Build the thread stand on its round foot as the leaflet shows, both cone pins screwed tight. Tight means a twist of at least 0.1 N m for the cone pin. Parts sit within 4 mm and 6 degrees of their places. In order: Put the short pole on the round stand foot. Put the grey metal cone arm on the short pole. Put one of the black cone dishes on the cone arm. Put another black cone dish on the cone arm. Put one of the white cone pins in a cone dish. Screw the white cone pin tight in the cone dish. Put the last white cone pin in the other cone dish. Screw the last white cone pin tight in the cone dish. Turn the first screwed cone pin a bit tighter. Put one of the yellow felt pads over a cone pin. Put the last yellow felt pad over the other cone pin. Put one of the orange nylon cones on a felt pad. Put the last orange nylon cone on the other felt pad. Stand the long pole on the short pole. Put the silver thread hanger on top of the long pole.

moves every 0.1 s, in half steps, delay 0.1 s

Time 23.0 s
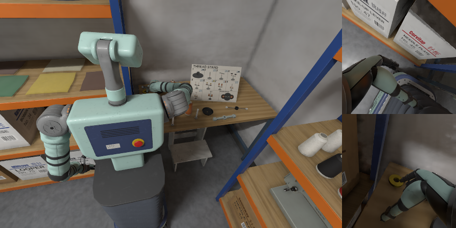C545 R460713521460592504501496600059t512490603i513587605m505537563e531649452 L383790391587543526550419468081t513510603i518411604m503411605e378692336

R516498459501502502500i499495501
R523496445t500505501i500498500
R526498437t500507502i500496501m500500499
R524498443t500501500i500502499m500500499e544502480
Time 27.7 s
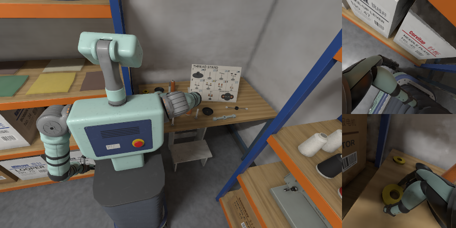C545 R468724501460592503501497600037t514503604i513570605m505537562e546658441 L383790391587543526550419468081t513510603i518411604m503411605e378692336

Rt499508501i501493500m500500498
Rt499510501i501492500m500500497
R502500499t499510500
Rm500500497
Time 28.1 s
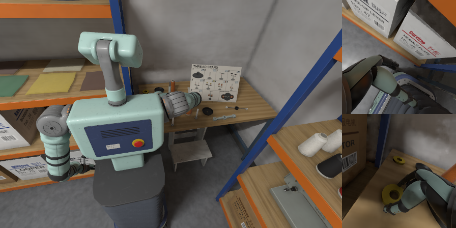C545 R468723501460591503501497600036t514504605i513568606m505537560e546658441 L383790391587543526550419468081t513510603i518411604m503411605e378692336

hold
Rm500500497
hold
R502498499
R502478499m500500498e507484506
R505452497
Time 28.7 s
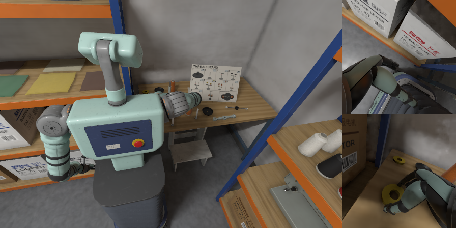C545 R468723501460592503502497600036t514504605i513569606m505537556e546658441 L383790391587543526550419468081t513510603i518411604m503411605e378692336

R521432488500508500500
R539422475498518501500i500492499m500501498
R556426465500526500500
R569434459500530500500e560466472
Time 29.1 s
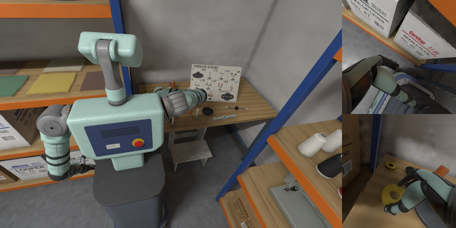C545 R474708497460591507511497599036t513504605i513569605m505537554e553651440 L383790391587543526550419468081t513510603i518411604m503411605e378692336

R577450453500532500500e560464468
R585464450500532500500
R588478448498532501500
R590486447497532499500
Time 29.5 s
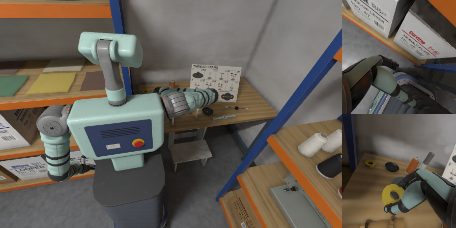C545 R492699487462591517534497594036t513504605i512569605m505538553e566644432 L383790391587543526550419468081t513510603i518411604m503411605e378692336

R592492446499532498500
R592498446499532498500t502509500
R590504447499534498500
R590508447500534500500
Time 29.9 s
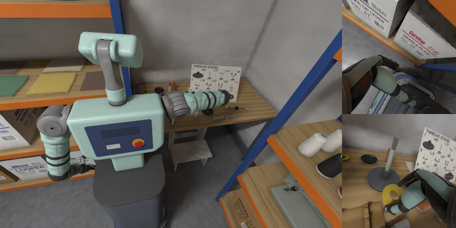C545 R512698476468591525556497583036t514504605i512569605m505538553e577637421 L384790391587543526550419468081t513510603i518411604m503411605e378692336

R588514448498532501500e533480438
R586522449497532499500e530500431
R583538450499532498500t499509500e523520430
R575550456501532497500e514540432
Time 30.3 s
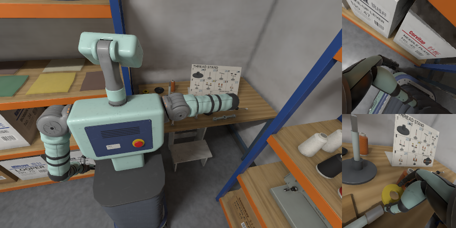C545 R531702465474591531574498567036t515504605i512569605m505538553e584632407 L384790391587543526550419468081t513510603i518411604m503411605e378692336

R559554466499526498500e504552438
R543552473499520498500e500556443
R524546485e493556452
R508538494e490550465
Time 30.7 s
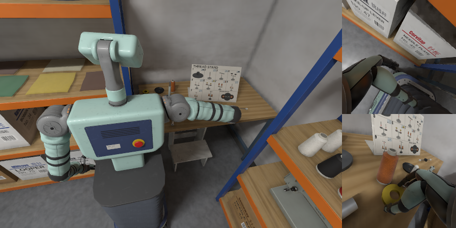C545 R543714458480592535585498553036t514504605i512569605m505538553e586641394 L384790391586543526550419468081t513510603i518411604m503411605e378692336

R501522497e493532479
hold
hold
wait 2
R497508499501502502500
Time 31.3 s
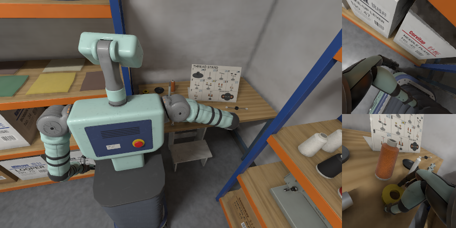C545 R543719458481592535585497553036t514504605i512569605m505538553e584648389 L384790391587543526550419468081t513510603i518411604m503411605e378692336

R498516501501504502500e490526487
R498518501e488530484
R497518499503502501500e491526485
R499510498e494516492
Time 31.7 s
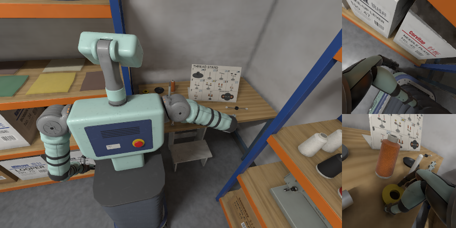C545 R543722458481591536586498552036t514504605i512569605m505538553e583653387 L384790391587543526550419468081t513510603i518411604m503411605e378692337

R499500498500500500500e498504496
R500498500
hold
hold
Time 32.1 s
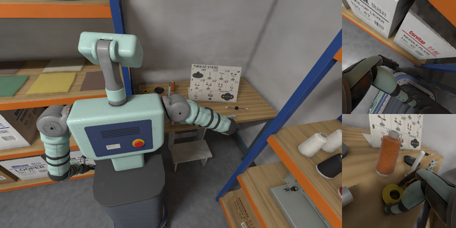C545 R543723458481591536586498551036t514504605i512569605m505538553e582655385 L384790391587543526550419468081t513510603i518411604m503411605e378692336

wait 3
R501498502
hold
R500498500
hold
Rt500504500i501496500
Rt500499500i500499500e498508490
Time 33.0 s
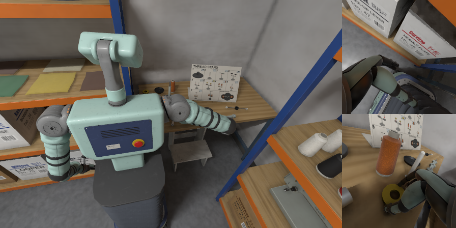C545 R543723458481591536586498551036t514504605i512569605m505538553e582654386 L384790391587543526550419468081t513510603i518411604m503411605e378692336

R499496498i500501500
R499494498t500499500i500502500e496510486
Rt500498500i500502500e495512485
R498494501t500497500i500503500e494512487
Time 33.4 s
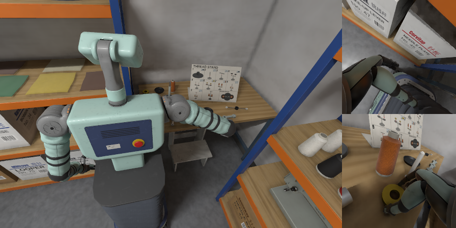C545 R543723458481591536586498551039t514502605i513571605m505538553e581656383 L384790391587543526550419468081t513510603i518411604m503411605e378692336

R498480501t500496500i500507500m500499503e496508482
R499456498t499499500i500506500m500499506e497506470
R504430498499496498500t499505500i500497500m500499509e501500464
R512408501498492496500t499505500i500495500e514476474
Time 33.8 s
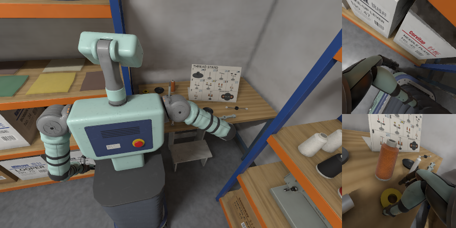C545 R543717458480591536586498552044t513499605i512577605m505536557e580658379 L384790391587543526550419468081t513510603i518411604m503411605e378692337

R520396504497486493500t499505500
R524394504494482492500t500504500i500498500
R536400505493480490500t500504500
R555412510493478490500t500502500i500497500
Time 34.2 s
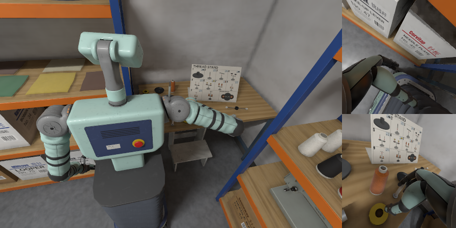C545 R548695459481593530579496561035t513506605i512571605m505536562e586645376 L384790391587543526550419468081t513510603i518411604m503411605e378692336

R572430513493478490500t501506500i501492500m500500498
R586448515493478490500t501500500i500499500m500501500
R598464516493478490500t501500500i500503500m500500501e498470459
R605476517495480489500t500499500i500504500m500500501e495512460
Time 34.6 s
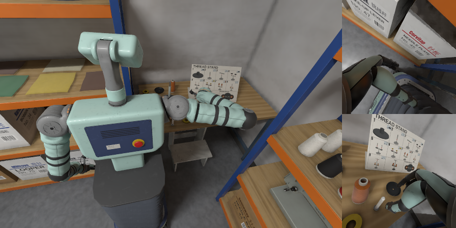C545 R565681461483596521567495574030t513509605i513567605m505537562e590625370 L384790391587543526550419468081t513510603i518411604m503411605e378692336

R607488516495480489500e494522474
R605498517493478490500t499500500e499500498
R604506515492478488500
R602514516494478487500
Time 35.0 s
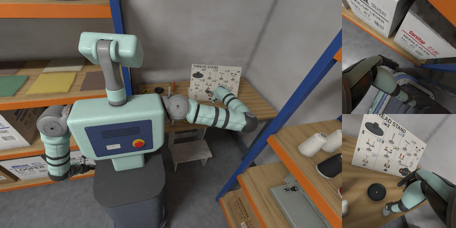C545 R589680465486598514554496584032t513508605i513570605m505537563e589626366 L384790391586543526550419468081t513510603i518411604m503411605e378692336

R598528516495480489500
R590544513495480489500
R573562510492478488500
R553580509492478488500
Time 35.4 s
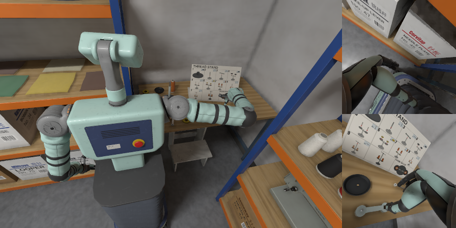C545 R611689467492599507539496592032t513508605i513570605m505537563e590625373 L384790391586543526550419468081t513510603i518411604m503411605e378692336

R534584506495482489500
R520578504495484489500
R510564502494486492500
R504548500495490494500
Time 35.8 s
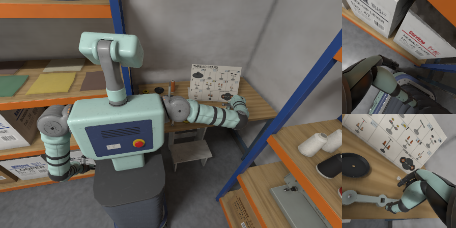C545 R619706469498600502526499597032t513508605i513570605m505537563e588638381 L384790391586543526550419468081t513510603i518411604m503411605e378692336

R502530499498494496500
R500512500499496498500
hold
R497496499
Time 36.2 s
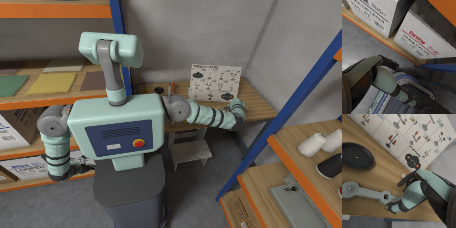C545 R619712469499600500522500598032t513508605i513570605m505537563e586644384 L384790391586543526550419468081t513510603i518411604m503411605e378692336

hold
hold
hold
R496496497
R495494498
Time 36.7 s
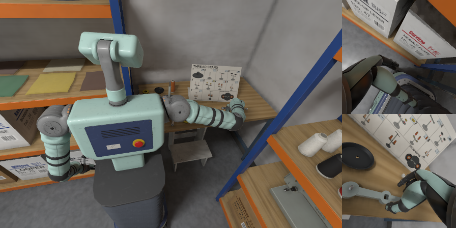C545 R619712469500600500522500598032t513508605i513570605m505537563e586644384 L384790391586543526550419468081t513510603i518411604m503411605e378692336

hold
R499496498
hold
hold
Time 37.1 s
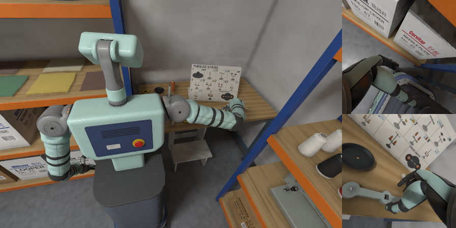C545 R619712469500600500522500598032t513508605i513570605m505537563e586644383 L384790391586543526550419468081t513510603i518411604m503411605e378692336

Rt500498500i500503500m500500503
Rt500492501i502506501m499503518
Rt500487500i503514500m498522536
Rt501489500i504513499m498544537
Rt500489498m499544523
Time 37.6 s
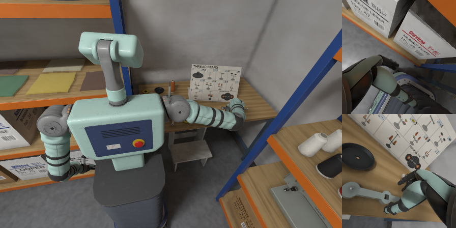C545 R619712469500600500522500598046t512501605i515578606m504540583e586644383 L384790391586543526550419468081t513510603i518411604m503411605e378692336

Ri502506498
Rm500514500
Ri500501500m500508499
hold
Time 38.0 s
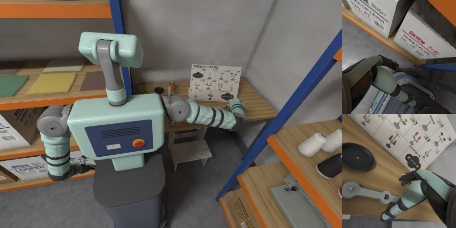C545 R619712469500600500522500598080t512490604i518588604m503584606e586644384 L384790391586543526550419468081t513510603i518411604m503411605e378692336

Ri500500501
Ri500501500
hold
R497498499t500504501i500495501m500495500
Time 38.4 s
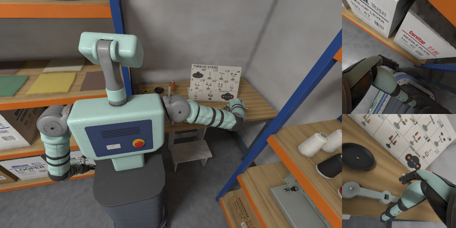C545 R619712469500600500522500598080t512490603i517589604m503589605e586644383 L384790391586543526550419468081t513510603i518411604m503411605e378692336

R497500499t500510501i500489501m500489500
R498502501t500513501i500486501m500488500
R498504501t500513500i500489500m500488500
R498504501t500501500i500501500m500499500
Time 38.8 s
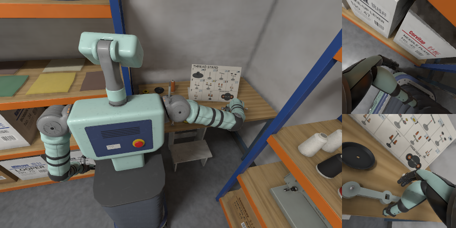C545 R619713469500600500522500598063t513501605i517576606m503578605e586645384 L384790391586543526550419468081t513510603i518411604m503411605e378692336

R498502501t500506500i500497500m500497500
R497502499t500504500m500496500
R497504499t500504500i500497500
R499508498t500499500i500501500m500499500
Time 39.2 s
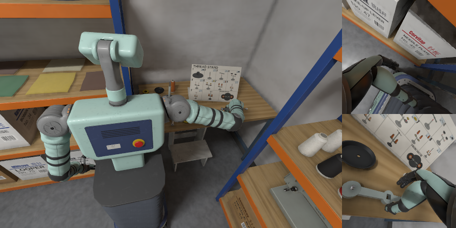C545 R619715469500600500522500598053t513507605i517572606m503573605e586646384 L384790391586543526550419468081t513510603i518411604m503411605e378692336

R499516498t500505500i500497500m500499500
R498522501t500501500i501500500
R498524501t500501500
R497522499i500499500
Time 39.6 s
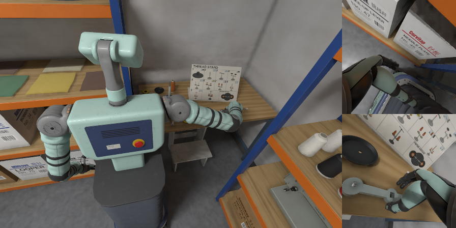C545 R619720469499600500522500598050t513509605i518571606m503571605e584649386 L384790391586543526550419468081t513510603i518411604m503411605e378692336

R499514498
R497508499
hold
hold
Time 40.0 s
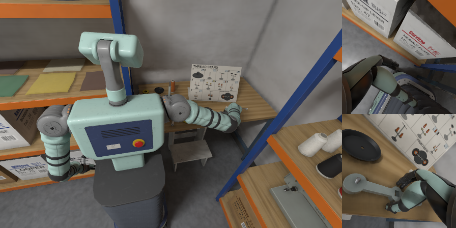C545 R619723469499600500522500598049t513509605i518570606m503571605e583652387 L384790391586543526550419468081t513510603i518411604m503411605e378692336

Rt500501500m500498500
Rt500504500i500497500m500495500
Ri500496500m500495500
Rt500504500i500496500m500495500
Rt500504500i500495500m500495500
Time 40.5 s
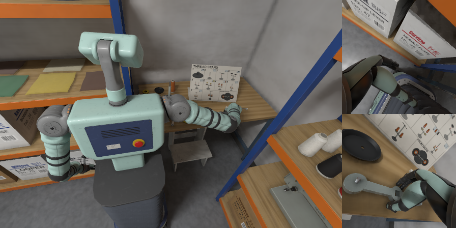C545 R619723469500600500522500598043t513512605i518567606m503566605e583653387 L384790391586543526550419468081t513510603i518411604m503411605e378692336

Rt500504500i500495500m500495500
Rt500504500i500494500m500495500
Rt500504500i500493500m500495500
Rt500505500i500493500m500495500
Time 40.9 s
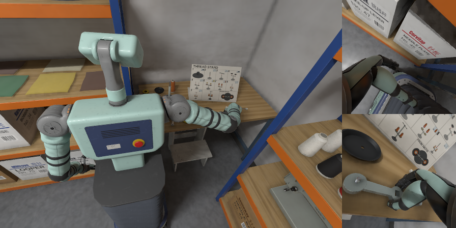C545 R619723469500600500522500598032t513516605i518561606m503561605e583652387 L384790391586543526550419468081t513510603i518411604m503411605e378692336

Rt500505500i500493500m500501500
Rt500504499i500496499m500499499
Rt501510498i500494498m500497499
Ri500493498
Rt501508498i500494498
Rt501510498i499493498
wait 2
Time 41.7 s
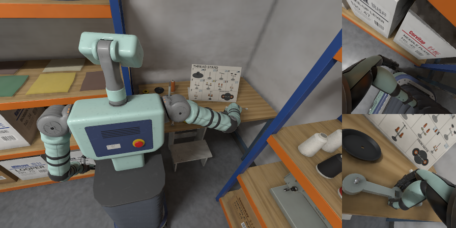C545 R619723469500600500522500598027t513518605i518558605m503559605e583653387 L384790391586543526550419468081t513510603i518411604m503411605e378692336

R498468501
R496440506
R487424524t500511498
R476416542t501512497i500492498m501496499
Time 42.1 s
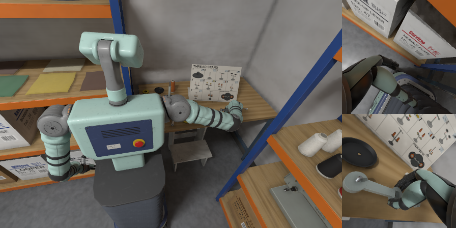C545 R618715471500600500522500598028t513518605i517558605m503559605e585648386 L384790391586543526550419468081t513510603i518411604m503411605e378692336

R469416556t501514497i500491498
R466418564500502500500
R467420566t501513497
R466422564
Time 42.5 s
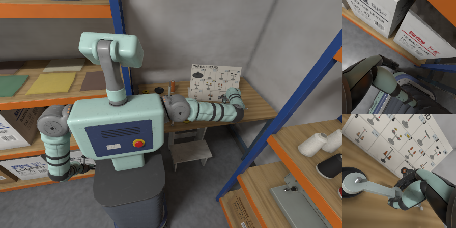C545 R612698484500600500523500597027t513518604i518558606m504559605e587638392 L384790391586543526550419468081t513510603i518411604m503411605e378692336

R463420563
R461420564
R457424564500502500500
R451428565
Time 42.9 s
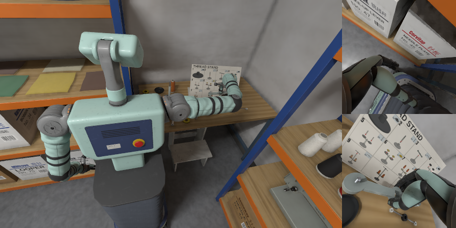C545 R604682499500600500523500597027t513518604i518558606m504559605e586631403 L384790391586543526550419468081t513510603i518411604m503411605e378692336

R443434562
R433442560
R425452557503502501500
R417460554
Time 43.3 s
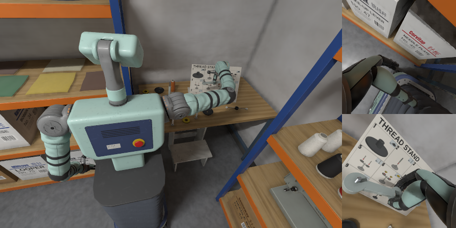C545 R591669513500600500524500597027t513518604i518558606m504559606e581629416 L384790391586543526550419468081t513510603i518411604m503411605e378692336

R409472547
R404484540
R400490531500502500500
R396494522
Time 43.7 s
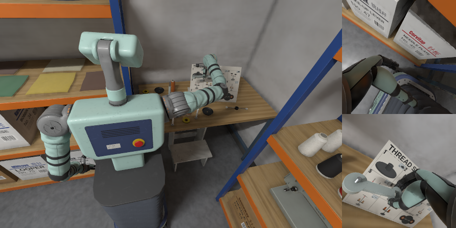C545 R572665524500600500525500597027t513518604i518558606m504559606e574631427 L384790391586543526550419468081t513510603i518411604m503411605e378692336

R393494512
R393494503501500502500
R395494492
R397494482
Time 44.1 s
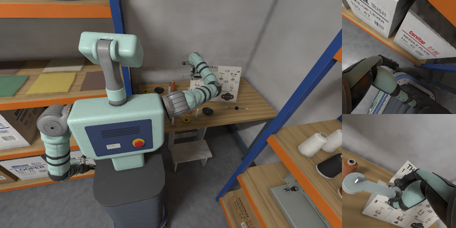C545 R548665527500600500526500597027t513518604i518558606m504559606e568633434 L384790391586543526550419468081t513510603i518411604m503411605e378692336

R397496473
R398496466500502500500
R401496462
R405496462
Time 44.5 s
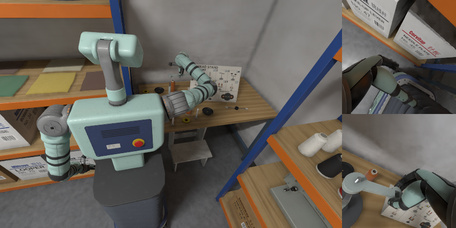C545 R526665521500600501527499596027t513518604i518558606m504559606e563635438 L384790391586543526550419468081t513510603i518411604m503411605e378692336

R419502467499500503500
R435508475
R464518484498500501500
R488524492
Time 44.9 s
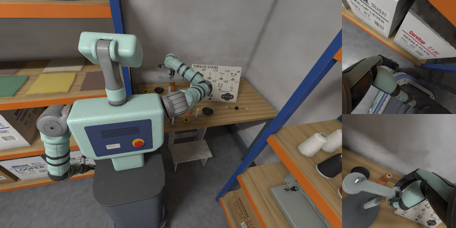C545 R509667515499600500527500596027t513518604i518558606m504559606e558638442 L383790391587543526550419468081t513510603i518411604m503411605e378692336

R496518497
hold
R501496497t502513497m500495498
hold
